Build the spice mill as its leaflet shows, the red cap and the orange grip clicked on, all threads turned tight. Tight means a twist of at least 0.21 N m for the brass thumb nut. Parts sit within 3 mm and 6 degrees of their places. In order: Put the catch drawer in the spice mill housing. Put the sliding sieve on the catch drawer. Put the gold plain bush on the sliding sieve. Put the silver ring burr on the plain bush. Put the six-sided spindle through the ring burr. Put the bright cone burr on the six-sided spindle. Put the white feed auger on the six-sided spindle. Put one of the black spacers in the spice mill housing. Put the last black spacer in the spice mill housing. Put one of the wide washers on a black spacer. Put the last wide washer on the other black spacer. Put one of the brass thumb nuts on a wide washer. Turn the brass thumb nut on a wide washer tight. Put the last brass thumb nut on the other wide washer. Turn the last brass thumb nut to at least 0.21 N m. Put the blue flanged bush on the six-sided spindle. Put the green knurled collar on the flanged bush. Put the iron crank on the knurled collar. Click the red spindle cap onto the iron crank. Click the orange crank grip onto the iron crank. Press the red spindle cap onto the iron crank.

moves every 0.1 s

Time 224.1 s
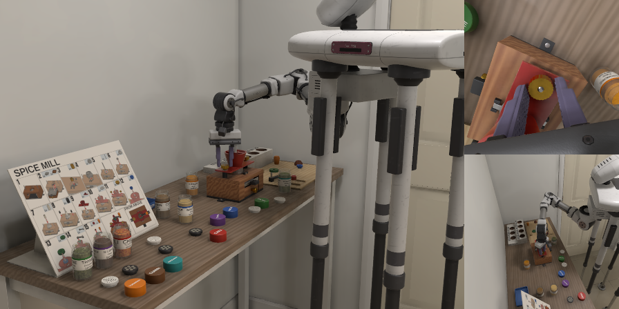C513 R495623725500600500403500477033e568552777

R500500500500443500500
R500500500500443501500
R500500500500444501500e501516504
R500500500500444500500
R500500500500443500500
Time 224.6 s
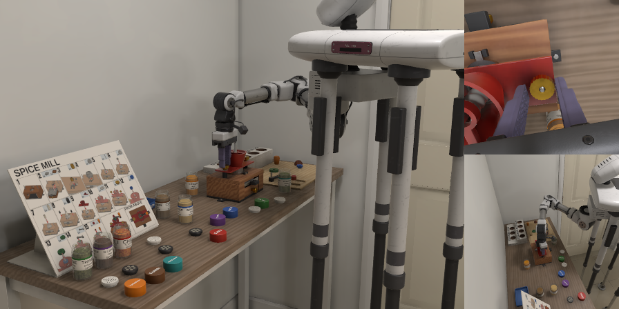C513 R495623725499600500466499406033e568559779

R500500500500443500500
R500500500500444500500
R500500500500444500500
R500500500500444500500
R500500500500444500500
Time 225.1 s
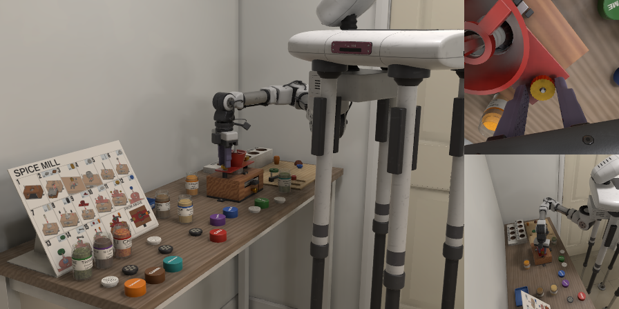C513 R495623725500600499559499419033e567564780

R500500500499444500500e498513501
R500500500499443500500
R500500500500443500500
R501500500500443500500
R500500500500444500500
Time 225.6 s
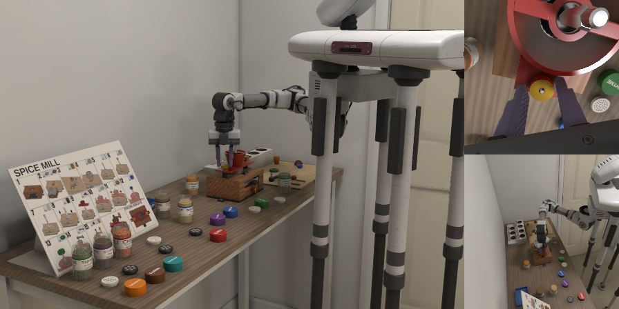C513 R495623725501600499600499505033e566570780

R500501501500444500500
R500501500500444500500
R500500500500444500500
R500499500500443500500
R500500500500443500500
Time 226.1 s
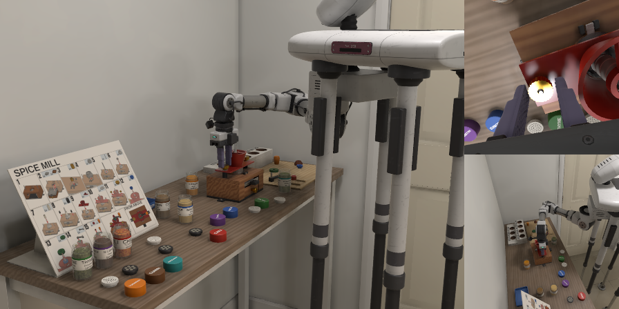C513 R495623725501600501552499586033e565573780

R500500500500444500500
R500500500500444500500e498511500
R500500500500447500468
R500501500500466500500
hold
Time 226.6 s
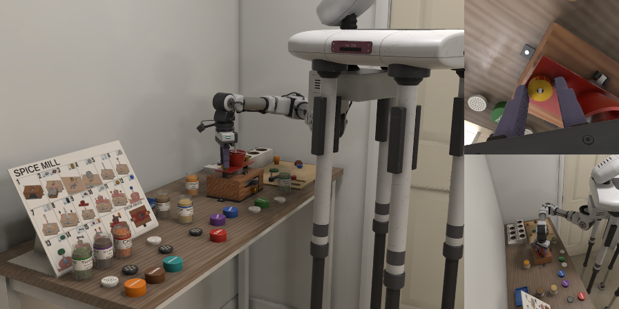C513 R495623725500600501476499597032e565577780

R500500500500499500500
hold
hold
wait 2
R500500502500522500500
R500500502500544500500
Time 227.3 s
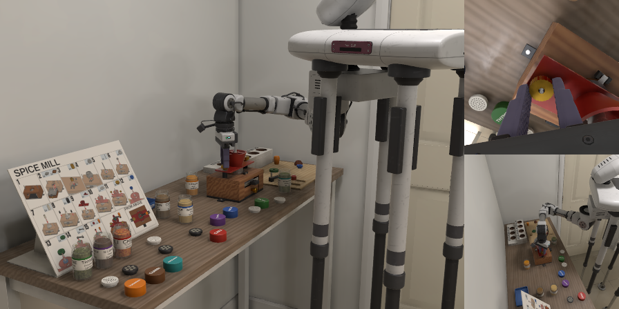C513 R495623725500600501484499599027e565577780

R500500501500555500500
R500500501500556500500
R500500501500557500500
R500500501500557499500
R500500501500556499500
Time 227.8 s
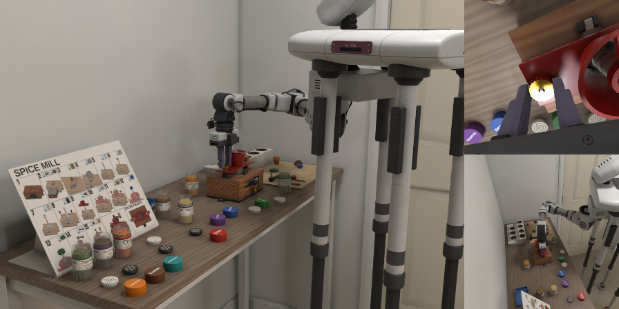C513 R495623725501600500572499570027e565573780

R500500501500556500500e502496500
R500500501501556500500
R500500501501556499500
R500500501500556499500
R500500501500556499500
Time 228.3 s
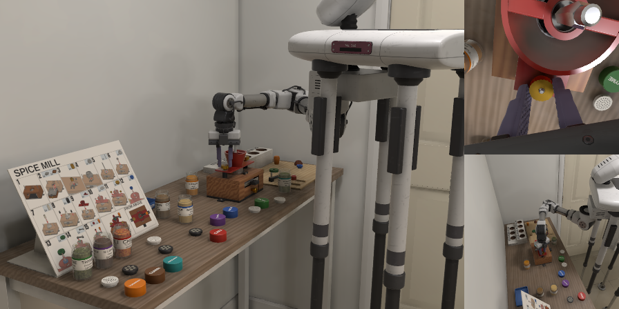C513 R495623725501600499598499481027e566570780

R500500501501556500500
R500500501501556499500e500492499
R500500501500555499500
R499500501500555500500
R499500501500555500500
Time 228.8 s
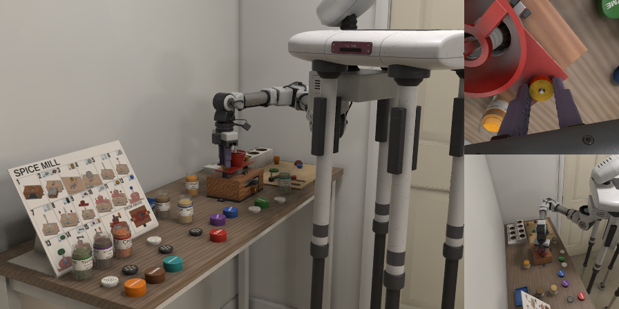C513 R495623725500600499541499409027e567565780

R499500501500556500500
R499500501500556500500
R499500501500554500500e500491498
R499500501500545500500
R499500501500536500500
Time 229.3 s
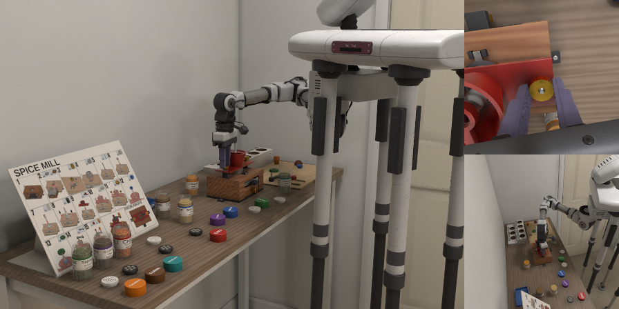C513 R495623725499600499453499412027e568560779

R499500501501531500500
R499500501501528500500
R500499501500522500500
R501499500500515500500
R500499500500511500500
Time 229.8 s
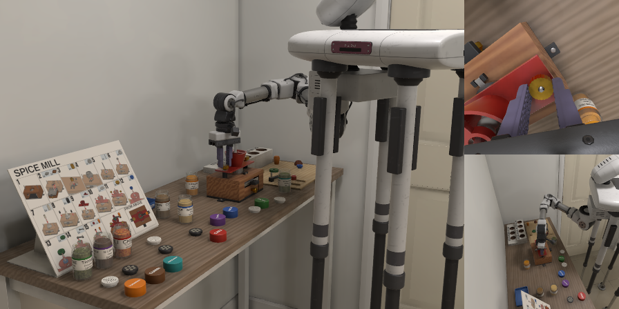C513 R495623725499600500421499439027e568557778

R500499500500510500500
R500499500500510500500
R500499500500510500500
R500499500500510500500
R500500500500498500500
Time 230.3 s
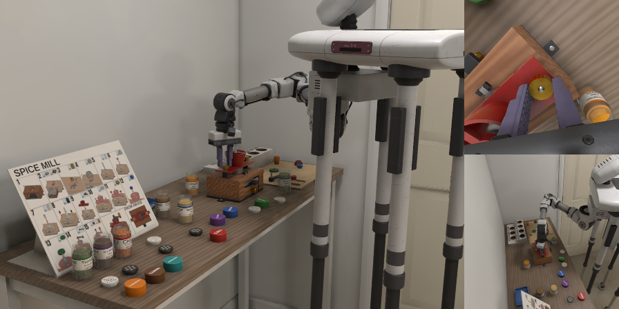C513 R495623725499600500412499452027e568555778

hold
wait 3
R500500500500499500510
R500500500500499500506
hold
hold
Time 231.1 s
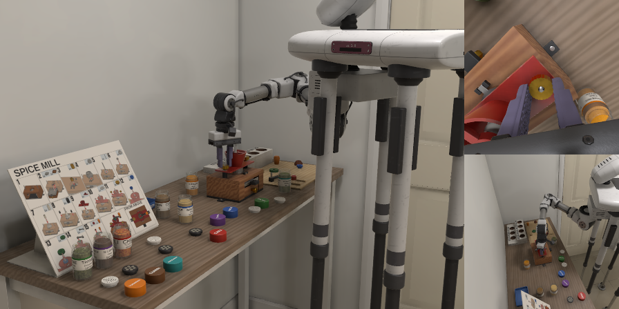C513 R495623725499600500414499449030e568556778

hold
hold
R500497500
R500489500
R500479500
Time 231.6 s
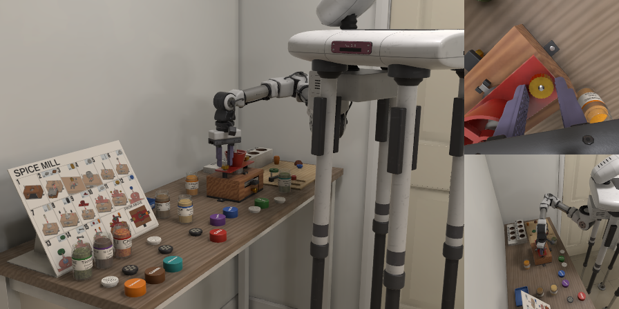C513 R495621725499600500415499448033e568555778

R500468500
R501463500
R504470499
R509484498500499500500
R518500497500497500500
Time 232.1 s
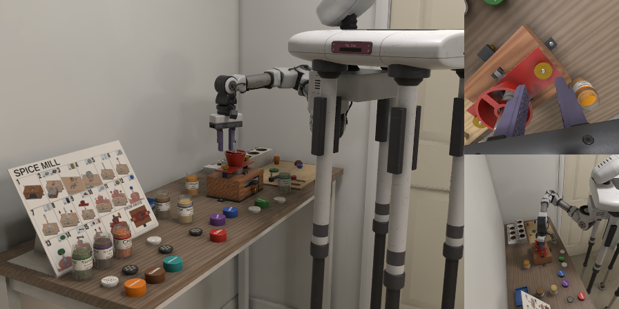C513 R496608725498600500415499448033e571548776

R527509501500494500509
R536509512500489500500
R542504524500485500500e553520504
R544501534500482499500
R542502540500481499500
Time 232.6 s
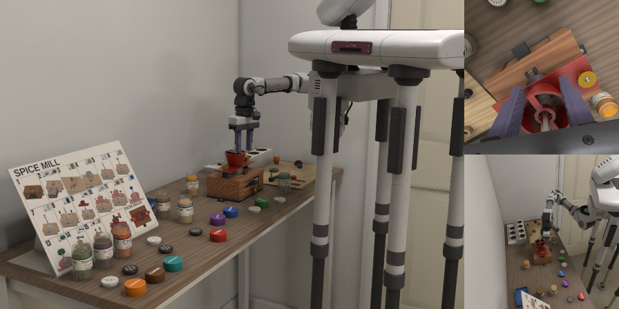C513 R514610732498600500427499432042e593555778

R539507544500480499500
R537511545500480500500
R535515545500481500500
R533517546501481499500
R532519547501481499500
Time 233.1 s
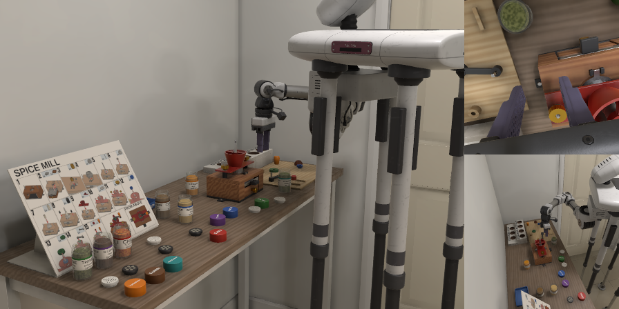C513 R533616755499600500454499411042e622569771

R532519547501481499500
R532519547500482500500
R531518547500481500500
R530518548501481500500
R528518549501481500500
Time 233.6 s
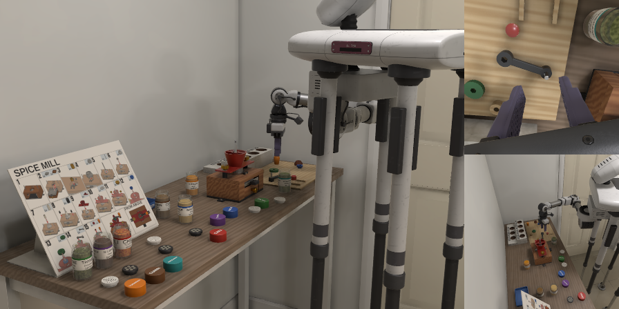C513 R549625778499600499485499401042e637578761

R527519549501481500500
R527519549501481500500e508512492
R527518549501481500500
R527518550501482500500
R527518550501482500500
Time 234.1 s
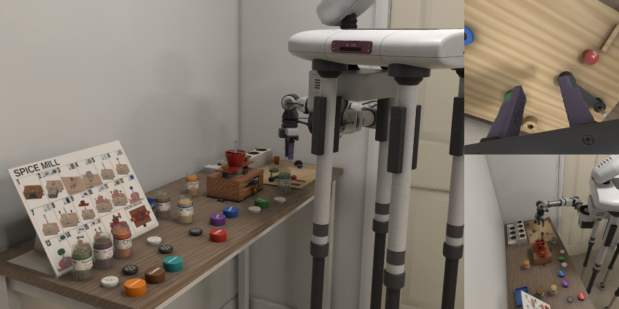C513 R563635803499600499517500402042e641583758

R526518549501481500500
R524518547501482500500
R521516543501484500500
R516512533501488500500
R510507521501492500500
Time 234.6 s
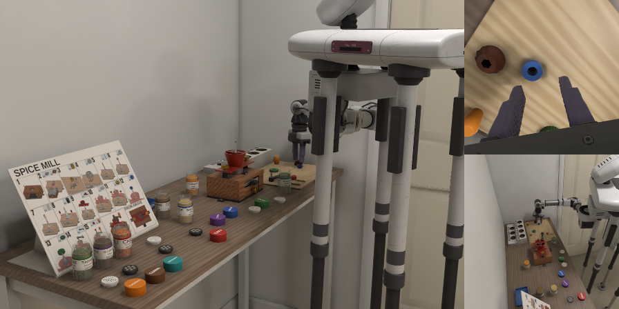C513 R576643824499600499544500410042e638585760

R504503510501496500500
hold
hold
hold
hold
R501506500501500500500
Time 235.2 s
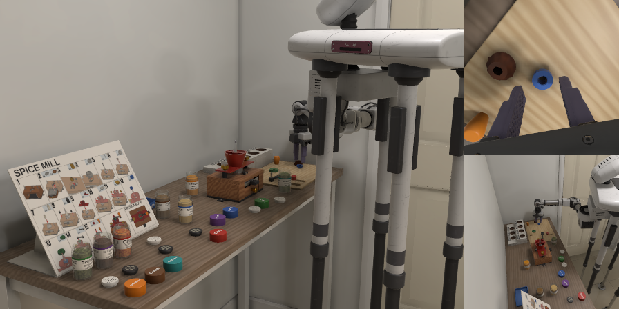C513 R577644827499600500547500412042e638585760

R502513500
R501516499
R500513500
R500507500
R500503500
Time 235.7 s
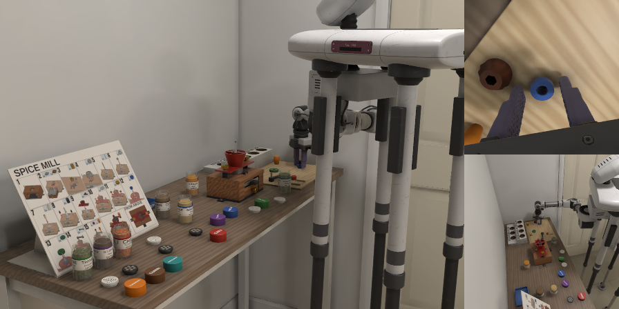C513 R577650827499600501547501412042e638588760

hold
R500500500500500500460
hold
hold
hold
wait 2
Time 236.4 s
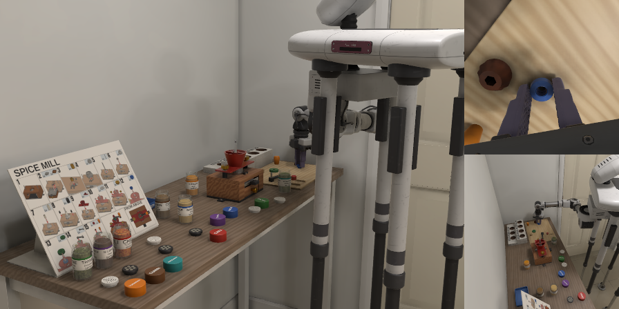C513 R577650827499600501547501412026e638588760

R500499500
R500492500
R499484499e501496500
R496473495500498500500
R491466488500494500500
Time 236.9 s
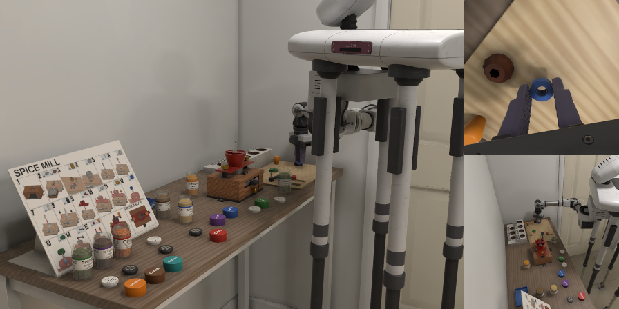C513 R577644826499600501548501412026e639586760

R482467478500489500500
R473474468500484500500
R467478462500481500500
R466479460500480500500
R466479459499480500500
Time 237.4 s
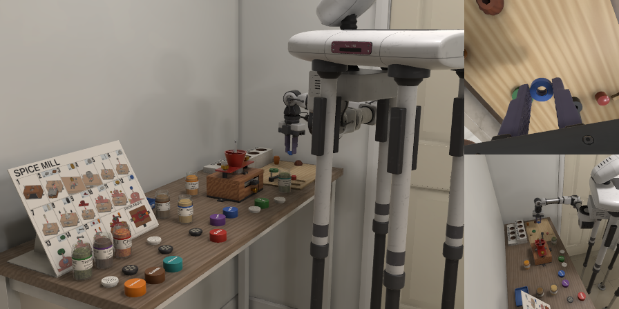C513 R563630811499600502570502428026e639579760

R467480459499481500500e490493508
R467480459499481500500e486494510
R466480460499480500500
R466479460500480500500
R466480459500480500500
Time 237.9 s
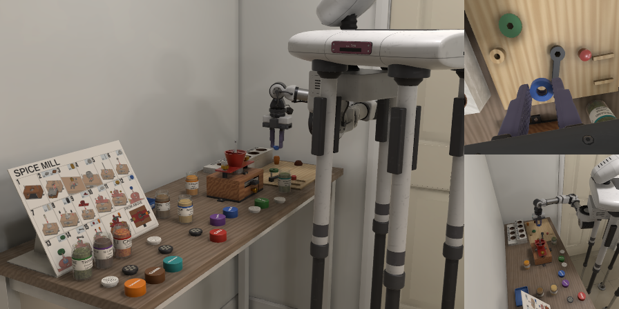C513 R546620791499600501590501456026e632574765

R467479460500480500500
R466480460499480500500e473472513
R466480460499481500500e471468512
R466480459499481500500
R466479460499481500500
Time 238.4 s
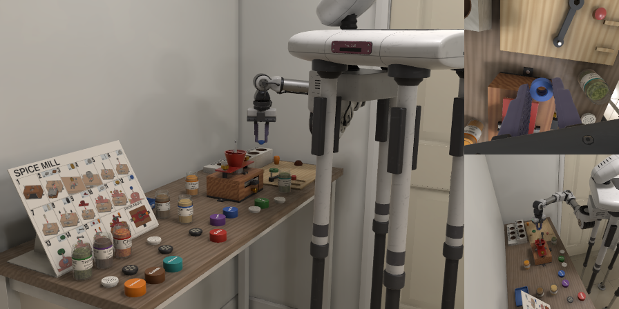C513 R529609770499600501599501489026e619563772

R467479460500480500500
R467477461500480500500
R468476461500481500500
R469474463499482500500
R472476466499484500500
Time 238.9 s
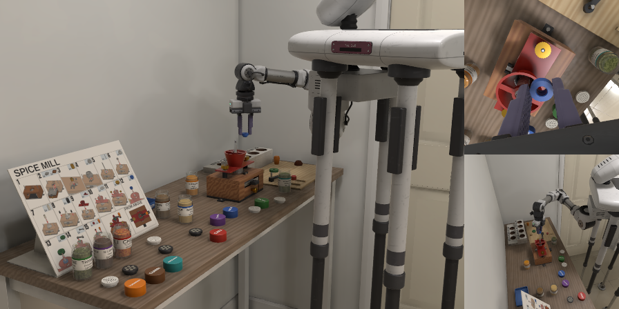C513 R512598751500600500597500522026e597555777

R477486473500487500500
R483498480500490500500
R491510489500494500500
R496515495
R499512499
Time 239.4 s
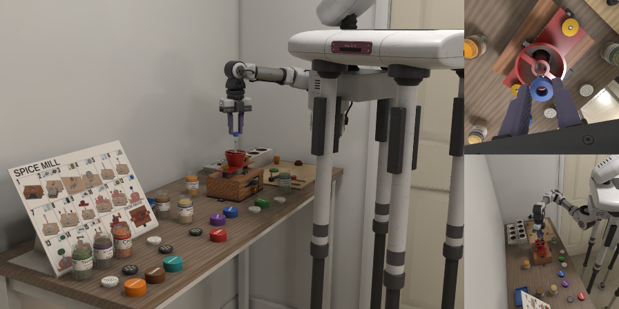C513 R505597742500600500593500537026e586553778

hold
hold
hold
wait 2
R500501501
hold
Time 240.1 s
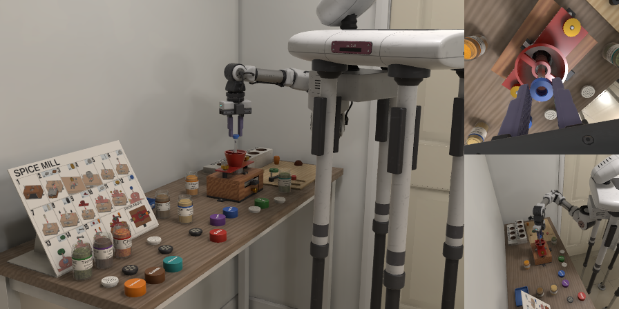C513 R505599742500600500593500537026e586554778

hold
hold
R500501500
R500503500
R500505501
R500506501
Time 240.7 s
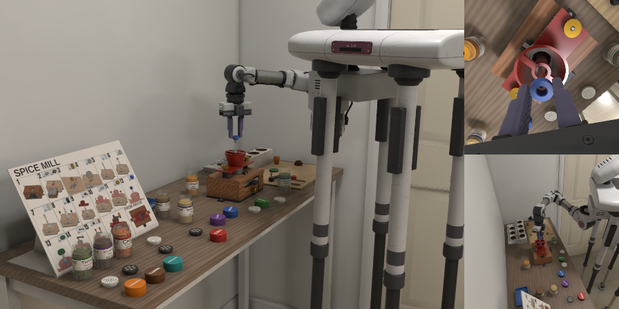C513 R505600742500600500593500537026e586555779

R500507500
R500507500
R500506500
R500506500
R500506500
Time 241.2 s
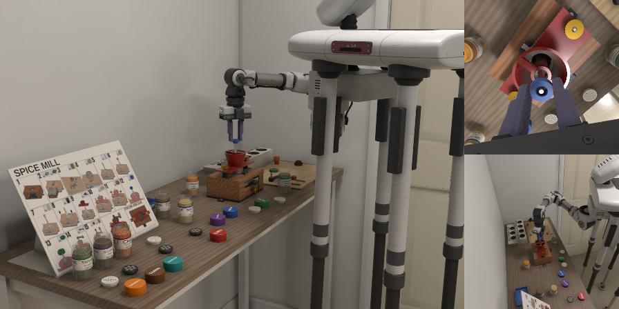C513 R505603742500600500593500537026e586556779

R500504500
hold
hold
R500507500
R499513500
R499518499
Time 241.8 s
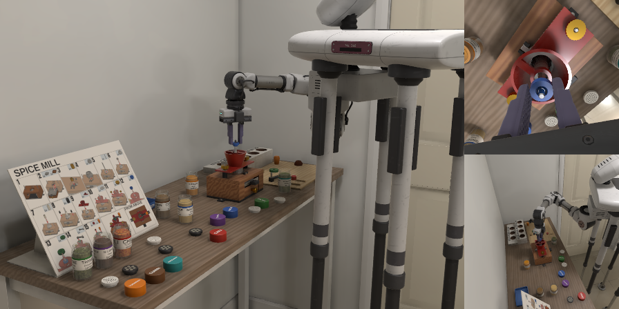C513 R505606742500600500593500537026e586558779

R499517500
R500515500
R500511500500500500510
R500506500500500500509
hold
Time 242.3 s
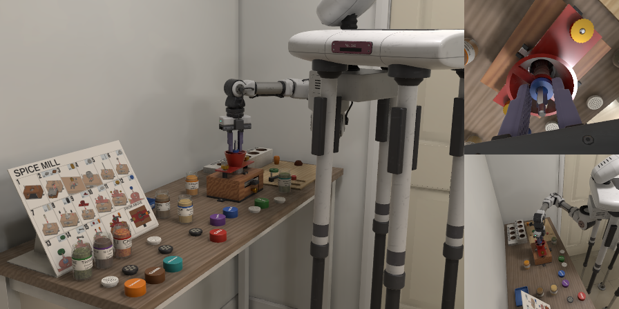C513 R505613742500600500593500537026e586561780

R500501500
R500499500
R499494502
R496488505
R490487511
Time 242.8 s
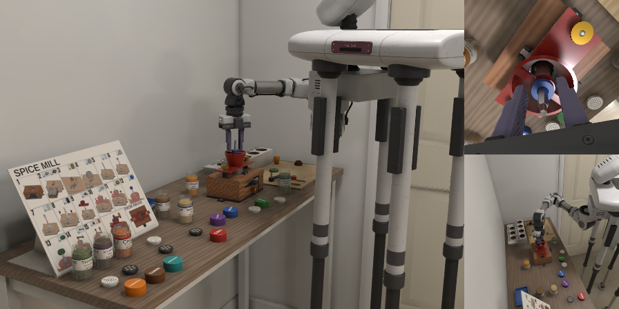C513 R504611743500600500593500537035e586560780

R486491519500500500519
R488500528
R496510534500499500500
R507517541
R516521545
